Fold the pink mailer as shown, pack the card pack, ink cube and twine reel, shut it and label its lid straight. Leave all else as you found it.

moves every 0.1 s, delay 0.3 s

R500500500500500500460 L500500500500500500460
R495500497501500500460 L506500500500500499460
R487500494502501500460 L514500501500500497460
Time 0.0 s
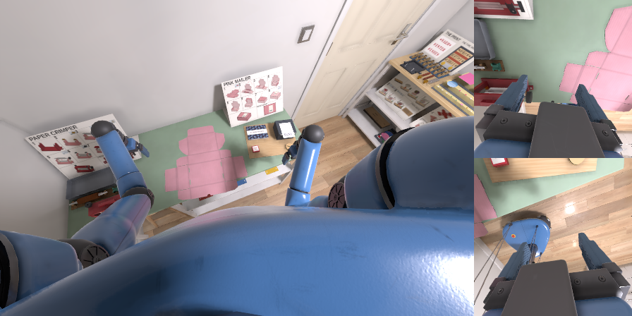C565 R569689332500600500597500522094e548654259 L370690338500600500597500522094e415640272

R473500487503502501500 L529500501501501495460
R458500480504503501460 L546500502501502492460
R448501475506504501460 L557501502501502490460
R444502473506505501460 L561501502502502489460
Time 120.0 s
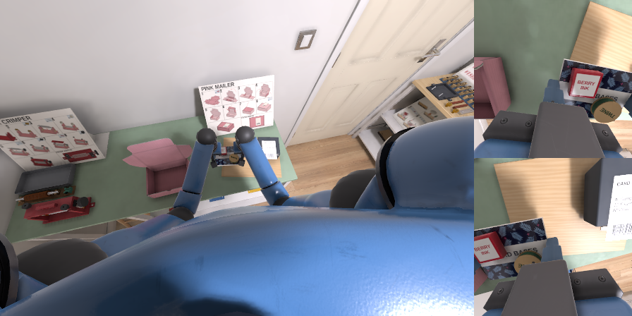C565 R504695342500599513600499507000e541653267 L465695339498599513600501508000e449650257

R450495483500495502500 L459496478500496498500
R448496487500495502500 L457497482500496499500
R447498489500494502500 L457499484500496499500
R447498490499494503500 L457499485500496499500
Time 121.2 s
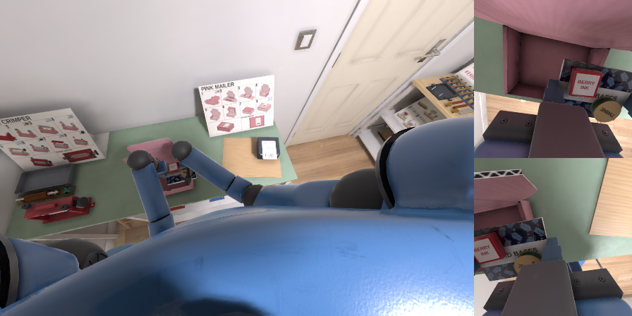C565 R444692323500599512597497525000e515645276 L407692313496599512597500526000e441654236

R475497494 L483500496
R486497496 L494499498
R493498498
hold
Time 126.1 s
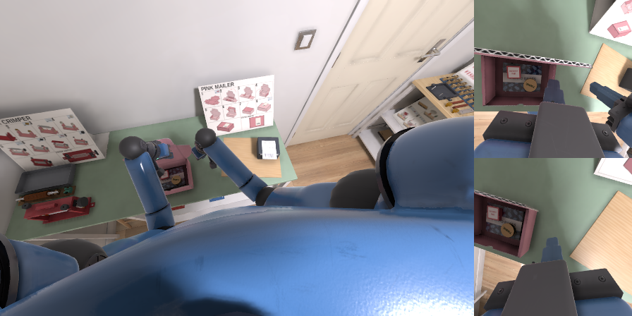C565 R457682337472595517572509569000e528650274 L424668332514592536596479518000e438653244

R542495527508471510500 L548471538499504486500
R541495526508472510500 L544474536497503487500
R541495527509472510500 L533482529498502491500
R541496527508473509500 L521490520
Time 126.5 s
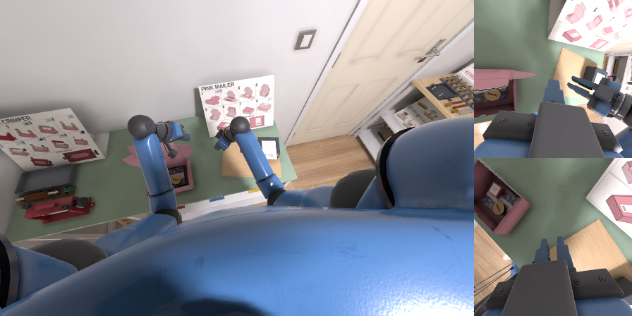C565 R475679349451587512535507593025e538652274 L446653347534585539591459510000e437649260

R542496527507477507500 L510495509
R541497525505483505500
R532498520503491503500
R520499513 L499500500
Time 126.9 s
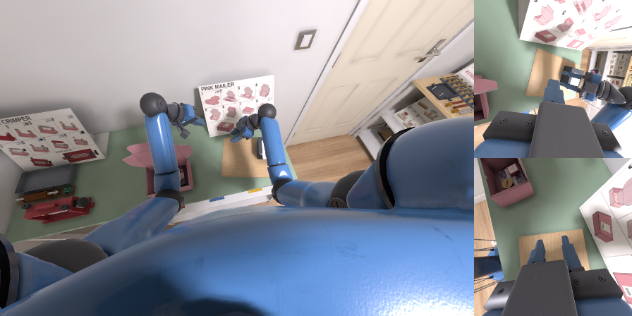C565 R494677360436577497493498600034e543649284 L461645359546582535585448509000e439644273

R510500506
hold
hold
hold
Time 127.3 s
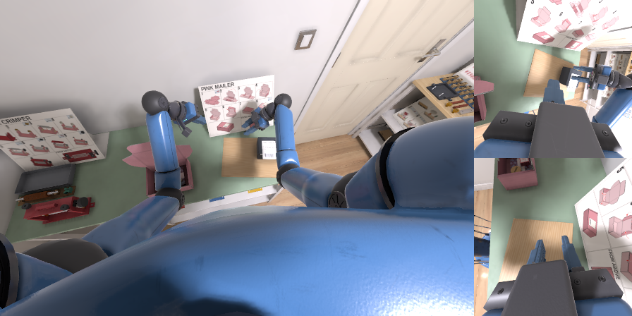C565 R508676369433573490477492597034e547644296 L462645359546581536585448508000e439643274

hold
B498504500
B495511501
B491518501
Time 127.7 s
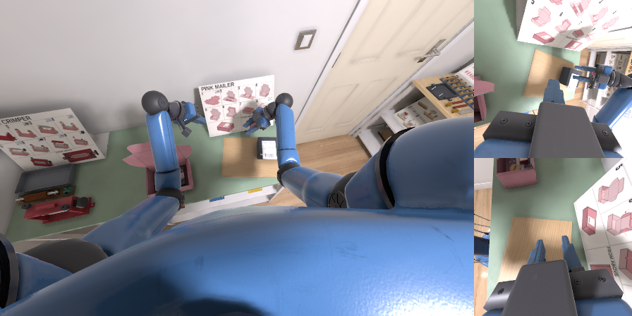C565 R509676370433574491477492597034e548644296 L462645360546581536585448508000e439643274

B488525501
B485532502
B482538503
B480542503
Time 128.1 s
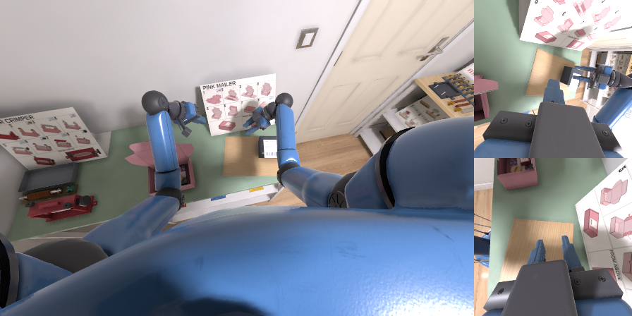C565 R508676369433574491478492597034e546644295 L461645359546582535585448509000e438643273

B478545502
B477546502
B477547503
B478547503
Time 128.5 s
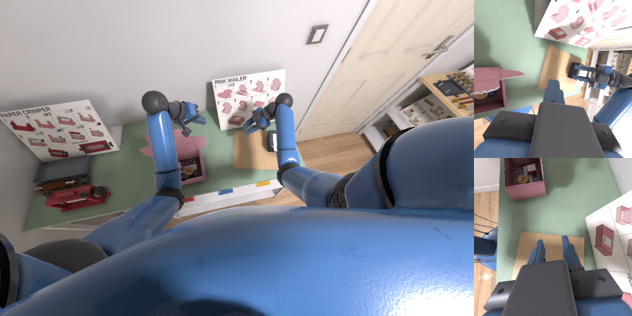C565 R509676370433574491477492597034e547644296 L462645360546581536585448509000e439643274

R500499500 B478546503
B479542503
B482538502
B484533502
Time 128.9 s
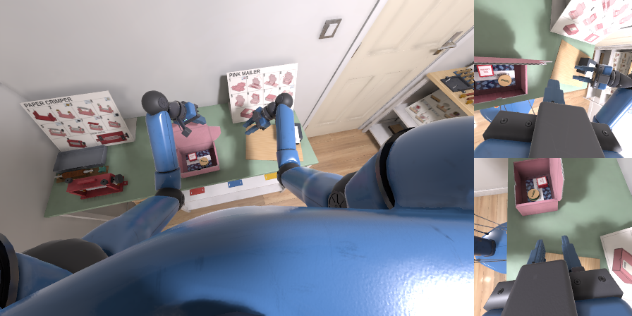C565 R509676370433574491478492597034e547644296 L462645360546581536585448508000e439643274

B487527501
B490520501
B494513501
B497506501
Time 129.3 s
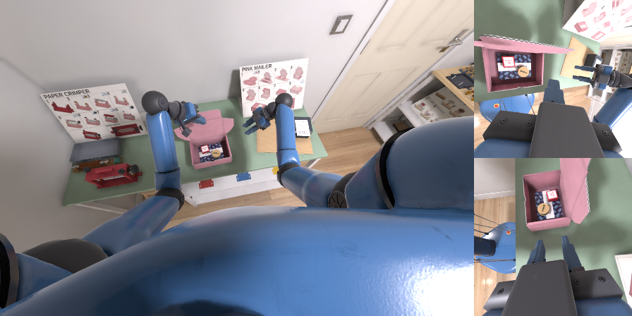C565 R509676370433574491478492597034e548644297 L462645360546581536585448508000e440644274

hold
hold
hold
hold
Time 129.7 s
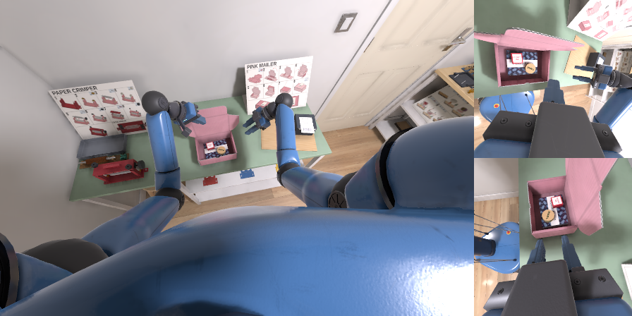C565 R509676370433574491478492597034e548644297 L462645360546581536585448508000e440644274

hold
R497499508499499500500 L496498508498500499500
R495499520498498499500 L495497520495500499500
R492499535496498498500 L492498535491500498500
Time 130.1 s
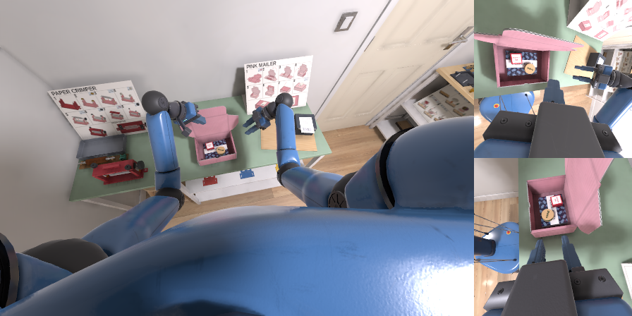C565 R509676370433574491478492597034e547644296 L462645359546581536585448508000e439643273

R489500545495499498500 L489500545488500497500
R490500541495501499500 L489501540489499498500
R492500528495502499500 L492502527492499499500
R495499513 L495500512496500499500
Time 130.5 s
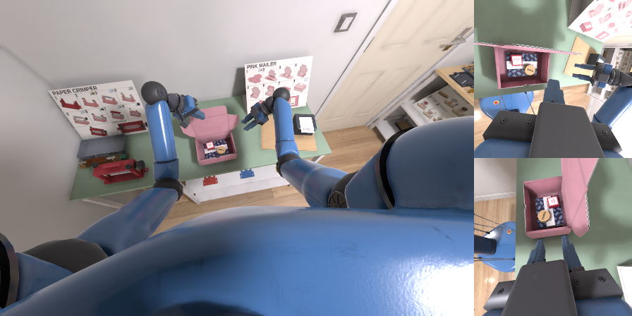C565 R507675379434574487475495597034e546638307 L460644368548583529584447512000e438638284

R499498502500501499500 L498498502
hold
hold
hold
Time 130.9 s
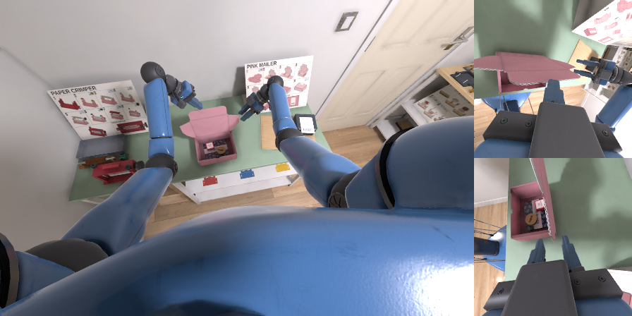C565 R503676391435574482476503597034e545625321 L456645380550585518582447520000e435626295

hold
L500501501
R500500501 L500500501
hold
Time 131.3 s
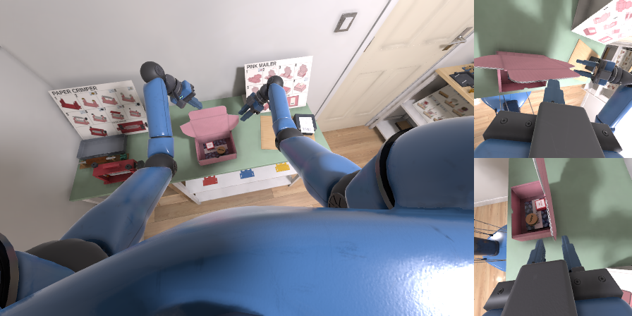C565 R503676391435574483477502597034e544625322 L456645381550584519582447519000e435626297

L501499500
hold
L500500500
L500502500
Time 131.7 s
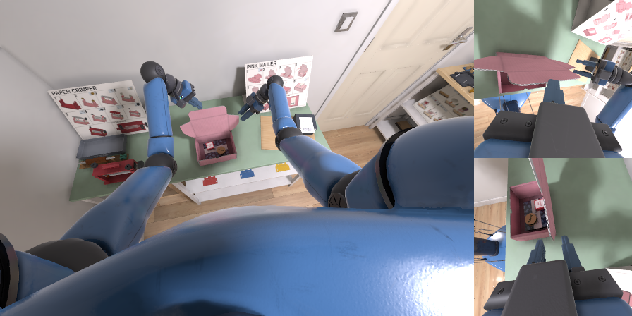C565 R503676392435574483477502597034e544625322 L456645381550584519582447519000e435626297

L500505499
L500508498
L500508498
L500506498
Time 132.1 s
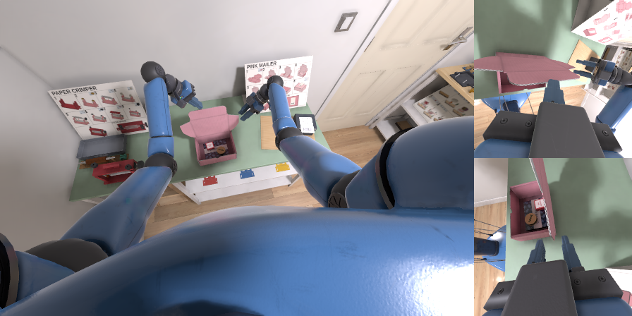C565 R503676392435574483477502597034e544625322 L456645381550584519582447519000e435626297

L501503496501499500500
L502502492
L503503488501499501500
L503505486501499501500
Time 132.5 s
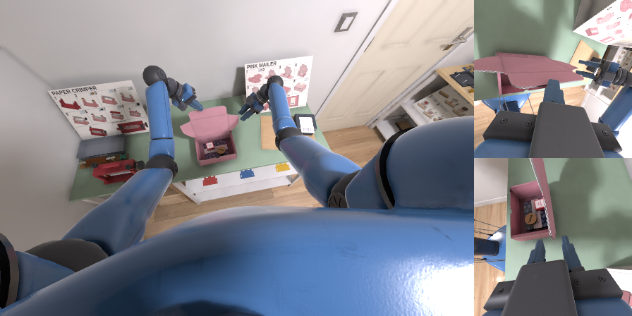C565 R503676392435574483477502597034e544625322 L456648381550584519582447519000e435627296

L504508485501499500500
L504511485501499500500
L504516485501499501500
L504520486501498501500
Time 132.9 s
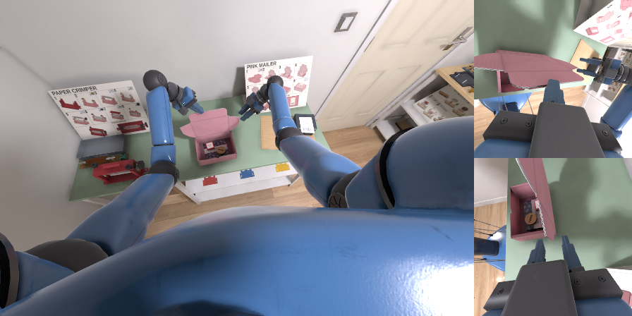C565 R503676392435574483477502597034e544625322 L457649377549584522582447519000e436631291

L503525488501498501500
L503531491500498501500
L502531495500498501500
L502526497501499501500
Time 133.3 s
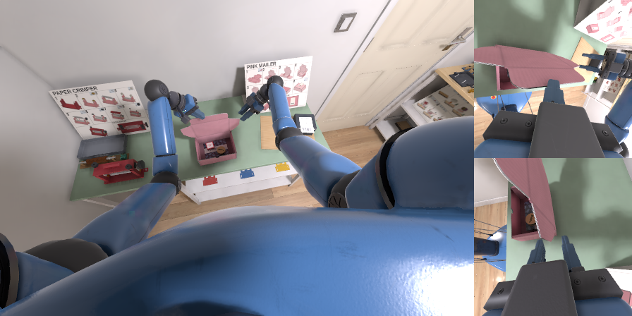C565 R503676392435574483477502597034e544625323 L459651371549583526582446518000e437637285

L502522498501499500500
L501519499501499500500
L500516502
L499515504
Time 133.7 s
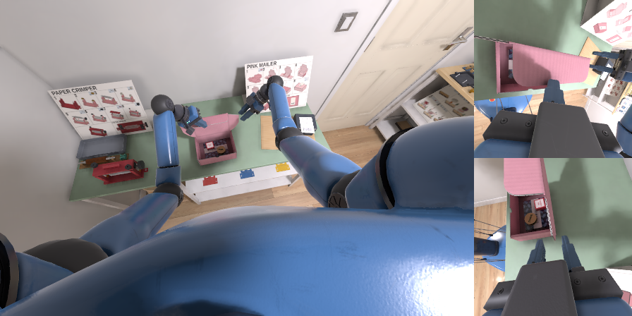C565 R503676391436574483477502597034e545625322 L460662366547584528582447520000e439642275

L499514506
L499512507
L499508506
L499505504
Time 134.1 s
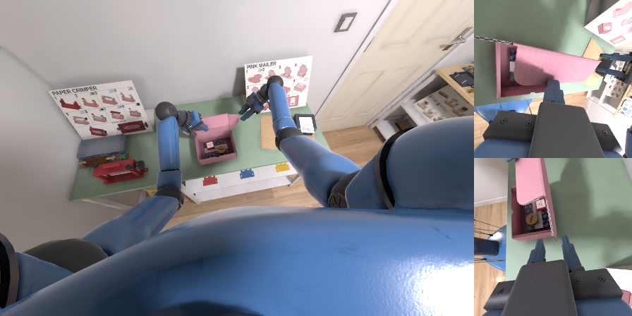C565 R503676392435574483477502597034e544625323 L460669367547583529582447519000e438643274

hold
L500501499
L502501494
L503501487
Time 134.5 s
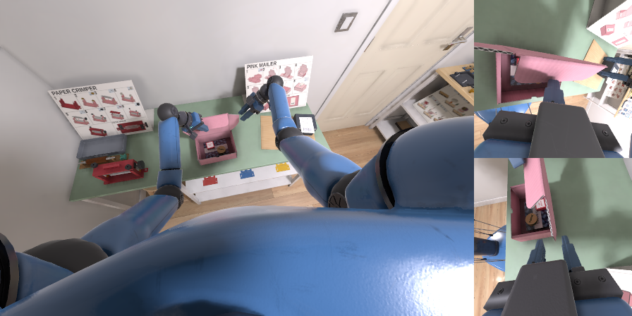C565 R503676392436574483477502597034e544625322 L459672369547583529582447520000e438643275

L505501478
L503501474501503501500
L490501480505510503500
L475500489510517505534
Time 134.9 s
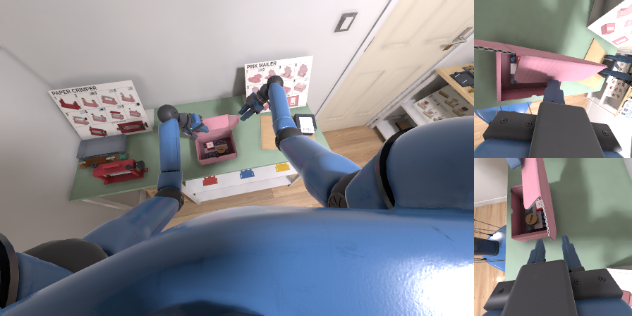C565 R503676392435574483477502597034e544625322 L460672366547583529582447520000e439644272

L465499494513524506500
L461496496514528508500
L461494498514530509500
L462493501514531509500
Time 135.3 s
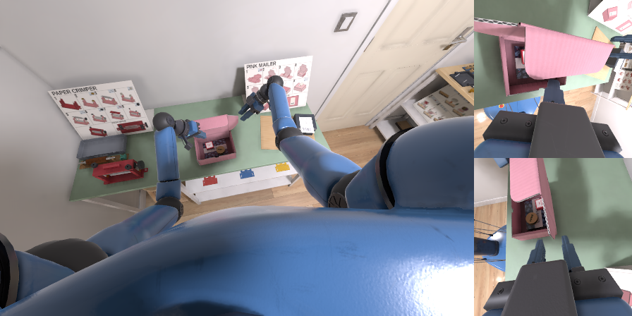C565 R503676392435574483477502597034e544625322 L455672358547583530586449504000e437647265

L464493504513532509500
L466493509513532510500
L469493515512532510500
L474494521511532509500
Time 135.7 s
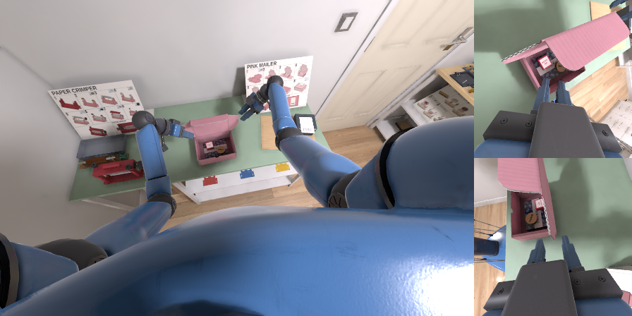C565 R503676392436574483477502597034e545625322 L439670357550583526582464455024e431645269

L483496526510531508500
L492499526509528507500
L498500520507521506500
L500500512504512504500
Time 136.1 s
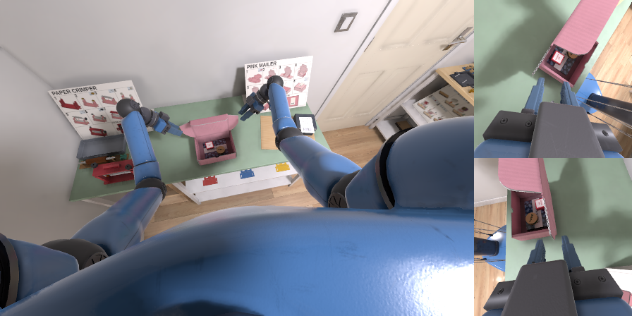C565 R503676392436575483477502597034e545625322 L425668364549586517553486417034e424637281

L501499505502505502500
hold
hold
hold
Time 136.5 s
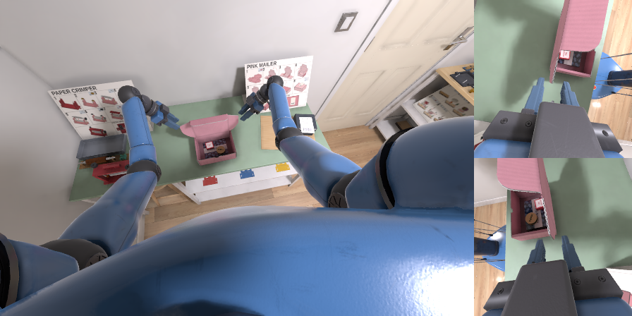C565 R503676391435574483477502597034e544625322 L423668373546588509524498403034e421627292

hold
hold
L500499498
hold
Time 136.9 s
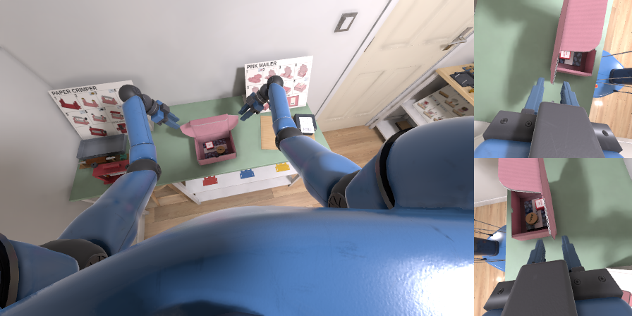C565 R503676392436574483477502597034e545625322 L423667373546588510523499403034e422627292

hold
hold
R498502499 L502502500
R495505499 L504506501
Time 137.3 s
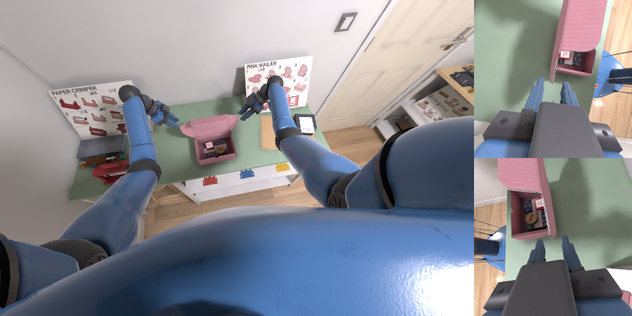C565 R503676392435574483477502597034e544625322 L423667372546588510523499403034e422628292

R491510498501500500500 L506512501501501500500
R487513497502499500500 L508516501
R485515496 L509518501
R486514496501499501500 L508517501501500500500
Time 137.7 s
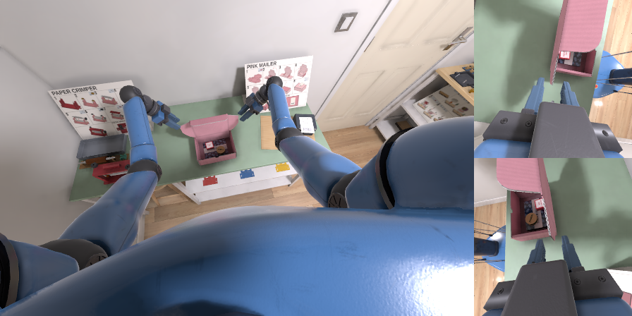C565 R502677391435574483477502597034e544625322 L424669373546588510523499403034e422628292

R490511497 L506513501
R494506499501500500466 L504508501501500500466
R497502499 L503503501
hold
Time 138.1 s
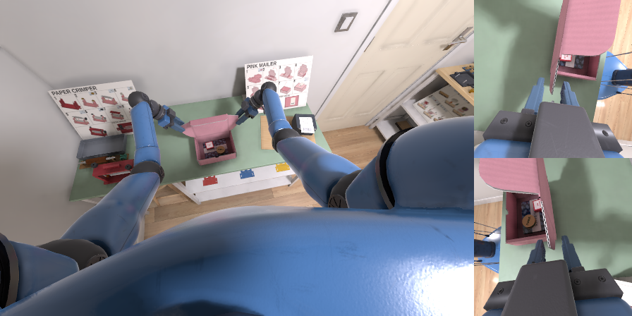C565 R496683390435574483476500597034e541625321 L428676373546588510522500403034e424629291

hold
hold
hold
hold
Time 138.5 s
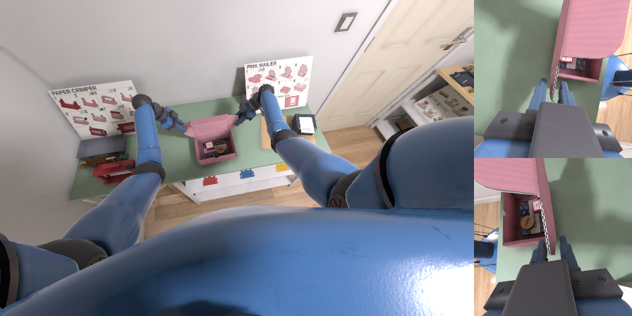C565 R494685389435575484476500597020e540626321 L429678374546588511522500403019e425630291

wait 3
R501500500500501500500 L500500499500499500500
R501500497500509500500 L500500496500491500500
R501500494500519500500 L502500494500481500500
R501500489500527500500 L504500491500473500500
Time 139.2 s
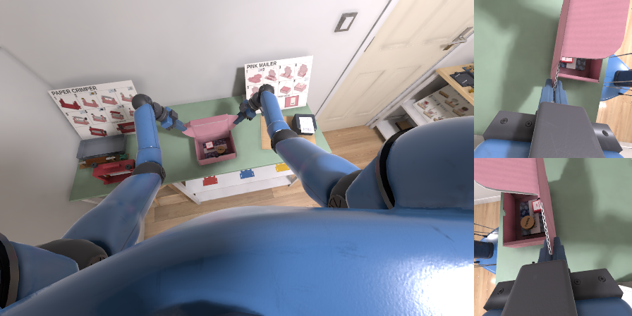C565 R494685389435575484476500597006e541626321 L429678374546588511523500403006e425630291

R500500487500532500500 L505500489499468500500
R497500486500537500500 L507500489499464500500
R495501485500543500500 L510500490500458500500
R492500486500544500500 L512500492500456500500
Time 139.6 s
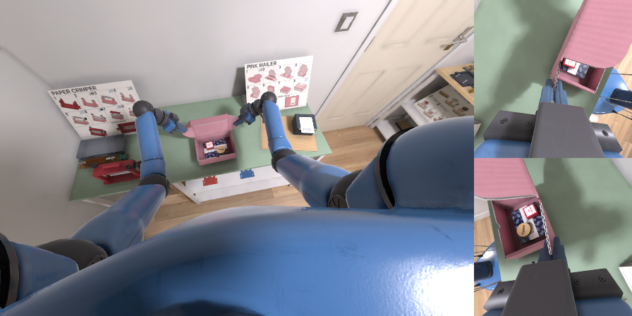C565 R495685387433574505507500600006e542638307 L430678371540588525552501414006e427637282

R491500488500541500500 L513500495500459499500
R490500490500538500500 L513500497500462499500
R488501492500537501500 L513500499500464499500
R487501494501536501500 L512500501500465500500
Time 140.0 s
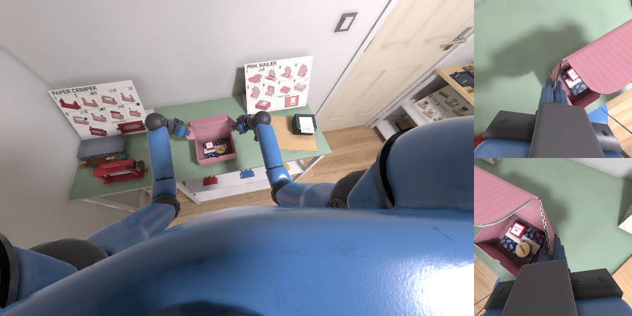C565 R493685381449575543565500576006e542650281 L434678367518588543592501462006e435647267

R488500495501532501500 L511500502501468500500
R490500497500526501500 L510500502501474500500
R494502496503516501500 L507501499503484500500
R498504494507506502500 L505503495508494501500
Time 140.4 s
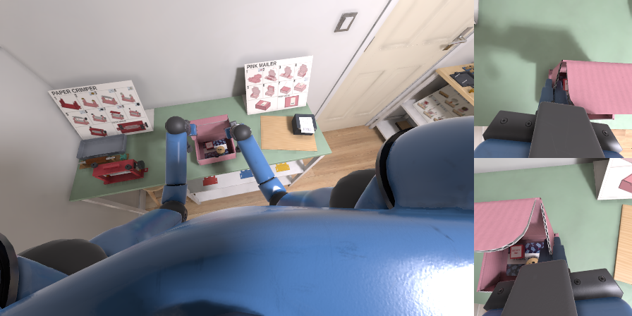C565 R488685378480574564595499530006e539652271 L439678367492588546599500516006e442649262

R501507492513501503500 L504507490513500503500
R503510489517500504500 L505510486517501504500
R503512488518500504500 L504512484519500505500
R502513490519500504500 L504513485519500505500
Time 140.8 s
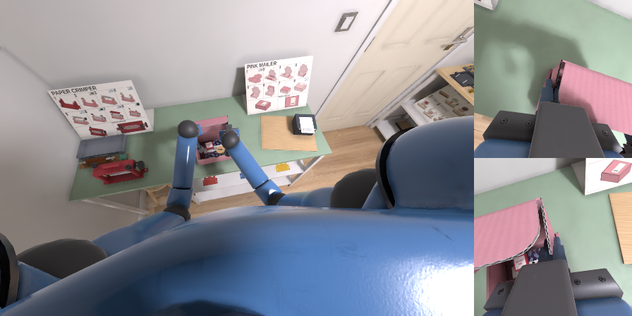C565 R487686376492568573599501510006e537652269 L441679365482584552593498535006e445649259

R502513492518499504500 L503513488518501505500
R501512492516499504500 L503512490517501504500
R500510493512500503500 L503509492513500503500
R499507495508500502500 L503506495509501502500
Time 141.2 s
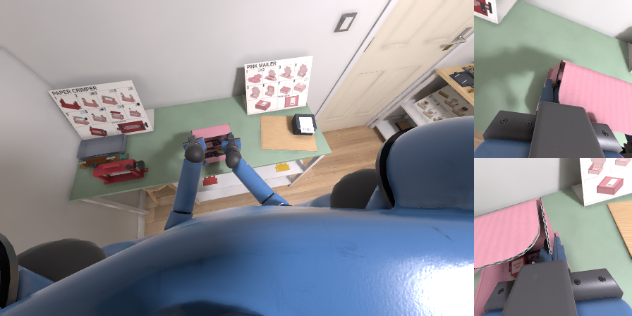C565 R487690372488543590599504511006e544654260 L443684359476564573594495535006e443654240

R501504497504496499500 L500503497504506505500
R502502499502491495500 L497500498500512508512
R503501500501492495500 L496499499499511507500
hold
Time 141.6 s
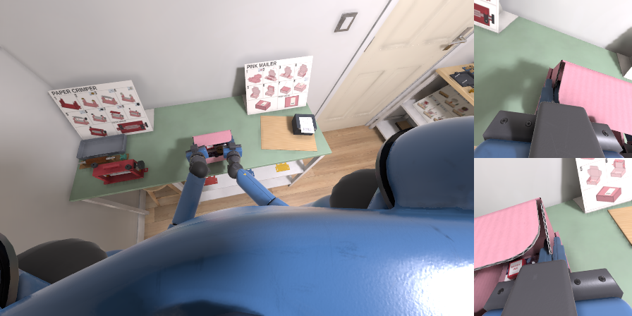C565 R488693370486526595599506513006e546654256 L443688356475549583595494532006e442654229

hold
hold
hold
L500500500
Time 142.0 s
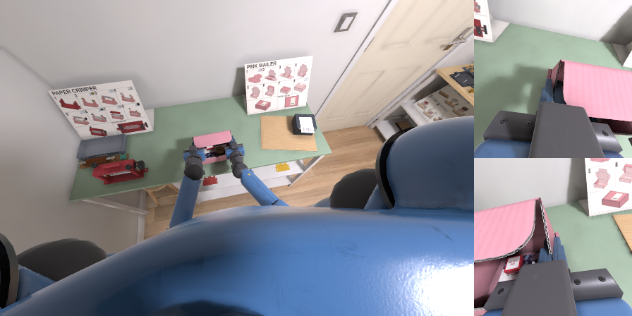C565 R489693370479526594598501522006e548654254 L442688355482548586598501520012e441654226

hold
L500499498499500500500
L501497494
L503494489
L504490484
L504488479
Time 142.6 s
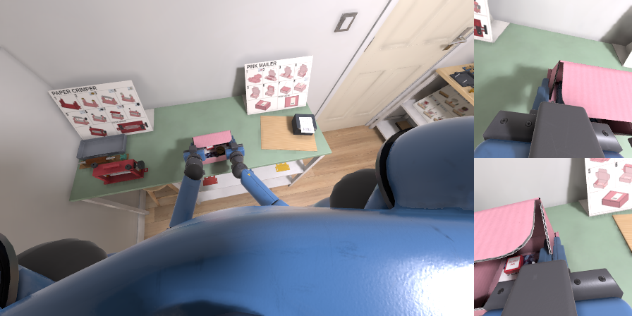C565 R489694370479526594598501521006e548654254 L442687355481549585598501521018e441654226

L495486477
L482486477
L477484481
L480480487
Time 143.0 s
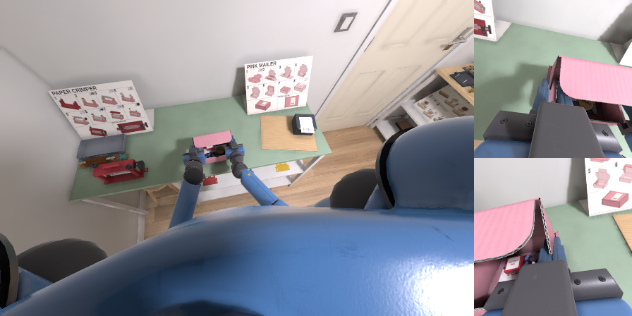C565 R489694370479526594598501521006e548654254 L444683348481549585598501521018e440653220

L489477498497507505500
L499474510493517510534
L507475518489523513500
L514479520487527514500
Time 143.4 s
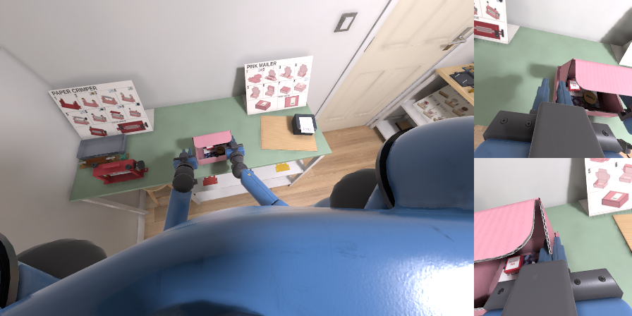C565 R489694370479526594598501521006e548654255 L436676340482549585598501520018e441651211

L519484519486530512500
L522487518485531510500
L524491517485532508500
L527495515485532505500
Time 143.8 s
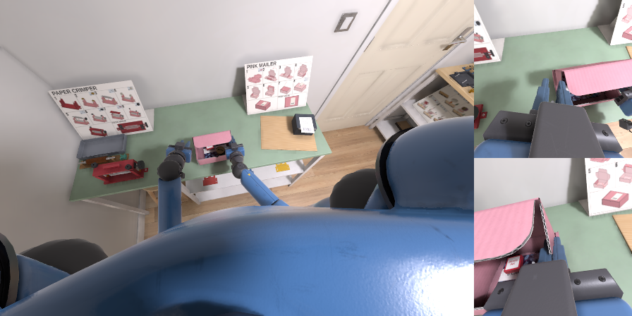C565 R489694370479526594598501522006e548654254 L438666346499560580597519487021e443653222

L528499513486532503500
L528502511487533502500
L526506510488532500500
L524508509489531498500
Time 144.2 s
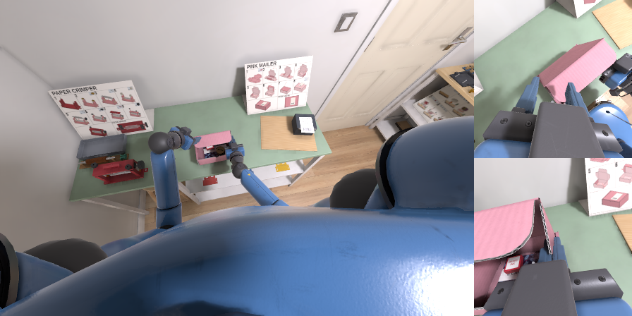C565 R489694370479526594598501522006e548654254 L451661354528578556573521434052e440651253

L519507507492525498500
L512504505496516498500
L506503502498508498500
hold
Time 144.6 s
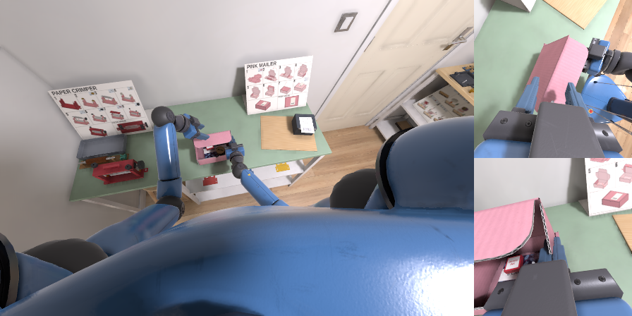C565 R489694370479526594598501522006e548654254 L461664358546585527538508408052e439646269

L500499501500500500500
hold
L500500500
hold
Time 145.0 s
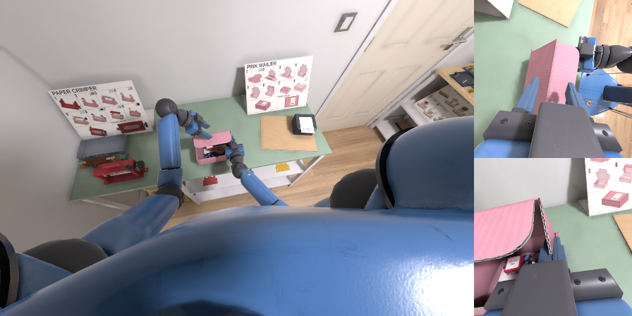C565 R489694370479526594598501522006e548654254 L464665359551584515523503403052e439643275

L499502500
L497506499500501500500
L496509497
L497510498
